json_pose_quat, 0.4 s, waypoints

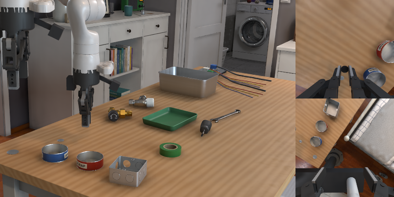R 421 -265 271, 0 0 -100, 0 -100 0, 85. L 542 32 82, 0 0 -100, -10 -100 0, 18. Camera 620 -1173 501, 8 96 -29, 100 -7 4
{"right": {"position": [0.421, -0.265, 0.271], "rotation": [0.000, 1.000, 0.000, 0.000], "gripper": 0.085}, "left": {"position": [0.542, 0.032, 0.082], "rotation": [0.000, 0.999, -0.049, 0.000], "gripper": 0.018}}

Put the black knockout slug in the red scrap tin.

{"right": {"position": [0.420, -0.266, 0.271]}, "left": {"position": [0.560, -0.100, 0.077], "rotation": [0.001, 0.999, -0.050, 0.001], "gripper": 0.015}}
